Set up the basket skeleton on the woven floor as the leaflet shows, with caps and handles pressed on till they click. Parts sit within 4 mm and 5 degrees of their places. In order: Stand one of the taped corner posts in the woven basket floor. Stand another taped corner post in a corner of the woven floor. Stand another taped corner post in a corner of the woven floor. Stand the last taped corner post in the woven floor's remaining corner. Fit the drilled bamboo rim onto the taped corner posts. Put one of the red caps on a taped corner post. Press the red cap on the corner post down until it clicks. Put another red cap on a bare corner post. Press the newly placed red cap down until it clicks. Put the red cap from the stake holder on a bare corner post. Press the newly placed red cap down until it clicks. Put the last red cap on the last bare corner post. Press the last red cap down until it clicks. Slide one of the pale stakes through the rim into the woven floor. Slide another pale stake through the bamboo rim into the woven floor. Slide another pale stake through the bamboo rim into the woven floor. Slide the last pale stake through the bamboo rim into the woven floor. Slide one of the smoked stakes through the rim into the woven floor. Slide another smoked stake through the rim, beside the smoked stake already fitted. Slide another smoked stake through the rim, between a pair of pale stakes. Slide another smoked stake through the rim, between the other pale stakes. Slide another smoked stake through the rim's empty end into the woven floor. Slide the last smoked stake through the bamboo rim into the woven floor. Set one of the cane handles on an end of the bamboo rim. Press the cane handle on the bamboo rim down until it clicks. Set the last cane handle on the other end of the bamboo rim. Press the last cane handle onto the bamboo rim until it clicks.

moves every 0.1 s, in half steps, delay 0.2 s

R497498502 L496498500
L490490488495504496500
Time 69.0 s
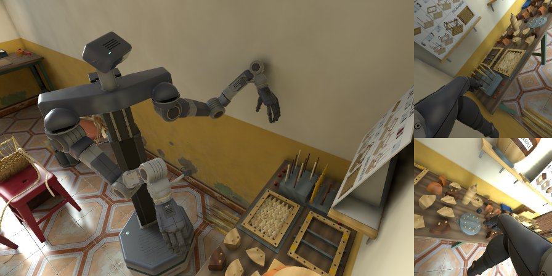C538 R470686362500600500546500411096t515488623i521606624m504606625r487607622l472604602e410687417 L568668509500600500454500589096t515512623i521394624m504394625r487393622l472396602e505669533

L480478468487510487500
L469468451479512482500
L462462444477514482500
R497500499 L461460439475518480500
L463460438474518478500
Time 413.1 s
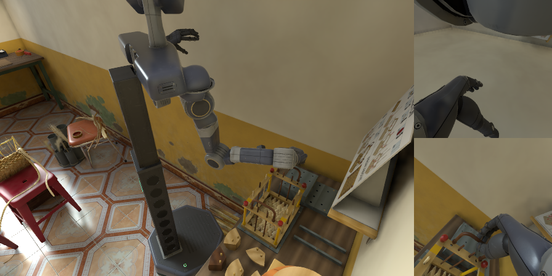C538 R583684435517597519559474577004t515537625i523556626m506556626r490542556l478541551e506674442 L478597573582545536443573538096t515512623i521394624m504394625r487393622l472396602e428667561

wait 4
R499504498
R499508498502498499500
R498510501
R497510499
R499514498t500515495m500493497r500501500
R499514498
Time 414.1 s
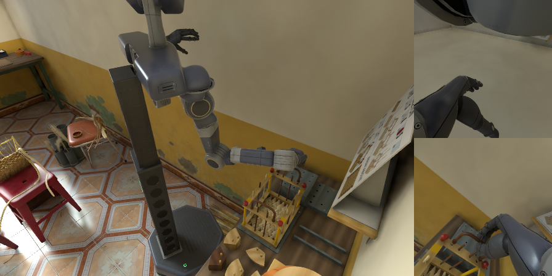C538 R583687435518596520558474577004t515537625i523556626m506556626r490542556l478541551e505674442 L478597573582545536443573538096t515512623i521394624m504394625r487393622l472396602e428667561

R497510499
hold
hold
R499498498
hold
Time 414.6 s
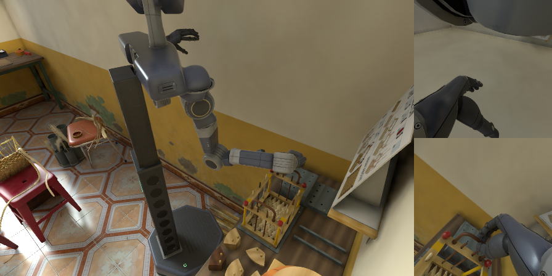C538 R583689435518596520558474577004t515537625i523556626m507556626r490543556l478541551e504674441 L477597573582545536443573538096t515512623i521394624m504394625r487393622l472396602e428667561

hold
hold
Rt500508498i500496499m499496499
Rt499500500i500499500m500499500
Rt500499500i500502500m500501500
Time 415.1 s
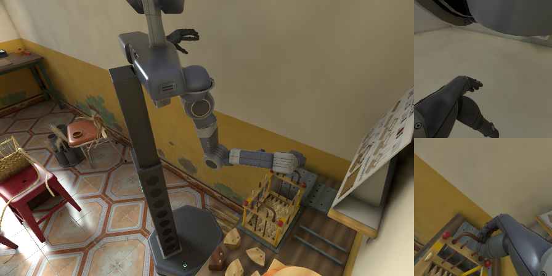C538 R583689435518596520558474577005t515536625i524556626m506556626r490543556l478541551e504674441 L477597573582545536443573538096t515512623i521394624m504394625r487393622l472396602e428667561

Rt500498500i499503500m500503500
Rt500497499i500504499m500504499
Rt500493499i500507499m500509499r500499502l500499501
Rt500491500i500509500m500510500r500500504l500498505
Rm500507500r500499504
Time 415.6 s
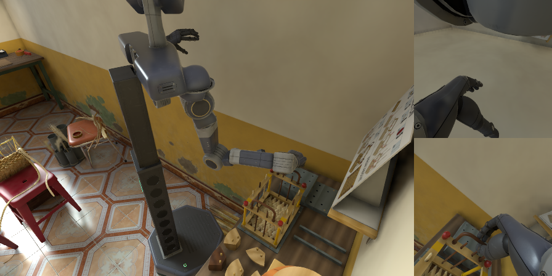C538 R583689435518596520558474577013t515532624i523561625m507561625r490543556l478541551e504674441 L478597573582545536443573538096t515512623i521394624m504394625r487393622l472396602e428667561

Rr500497504
Rt500499500r500498504
Rr500499505l501500502
Ri501500500
R498490497497500502500r500500502
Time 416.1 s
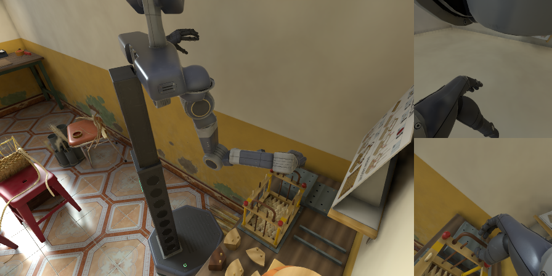C538 R583689435518596520558474577027t515526625i523568626m507568626r490540564l478539557e504674441 L477597573582545536443573538096t515512623i521394624m504394625r487393622l472396602e428667561

R497474495494500506500r500500501l500500502
R494472494490502511500
R491484489482504516500l500500502e528490511
R490496488478504521500
R491502489481504519500
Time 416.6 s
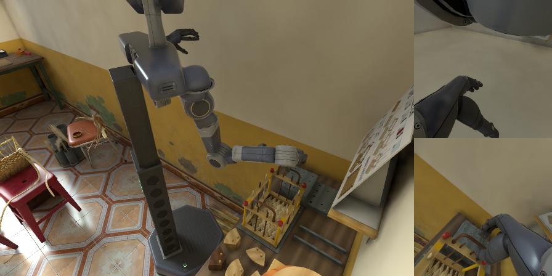C538 R582685433510599511561485578027t515526625i524568626m507568626r490540566l479539559e509673443 L478597573582545536443573538096t515512623i521394624m504394625r487393622l472396602e428667561

R492502491486504511500
hold
hold
hold
hold
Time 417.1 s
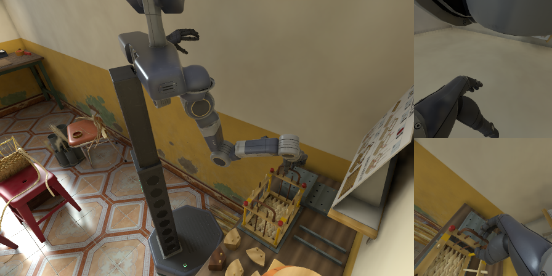C538 R580685431501600500563499577027t515526625i524568626m507568626r490540566l479539560e511672443 L477597573582545536443573538096t515512623i521394624m504394625r487393622l472396602e428667561

hold
R499500498
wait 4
R497500499
hold
hold
hold
R497508499501500502500
R494514499
R496516498
R496518498m500502501
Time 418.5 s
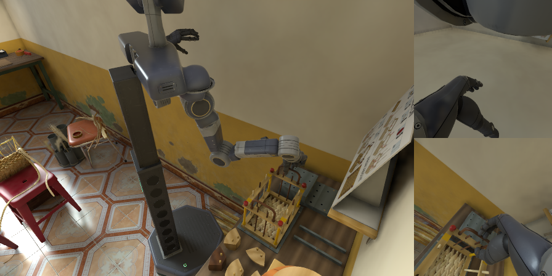C538 R580687431500600501563499577026t515526625i524568626m506565624r490540566l479539560e510672443 L477597573582545536443573538096t515512623i521394624m504394625r487393622l472396602e428667561

R496522498m500505503
R497526495i499500500m500507504
Rm500510506
R496522493499500506500m501512507
Rm501513508
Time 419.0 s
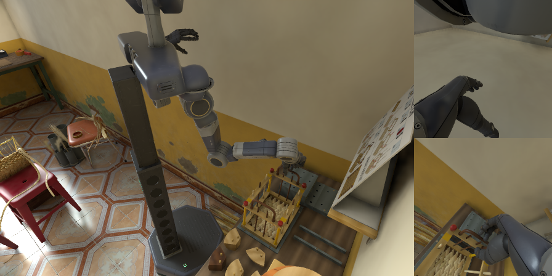C538 R580688432502600501563498578023t515526625i523568626m506560620r490540566l479539560e509673443 L477597574582545536443573538096t515512623i521394624m504394625r487393622l472396602e428667561

Rm501515508
Ri501500500m501517509
Rm501518509
Rm501520510
Rm501522510
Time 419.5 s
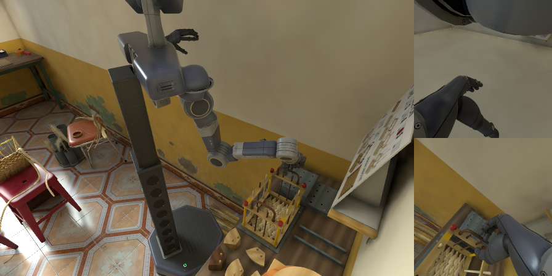C538 R580688432502600501563498578024t515526625i524568626m506561621r490540566l479539560e509673443 L477597574582545536443573538096t515512623i521394624m504394625r487393622l472396602e428667561

R498522494m501522509
R500516496m502522509
R501508497i499499500m502521507
R500502500i499497499
R500496500i499495499
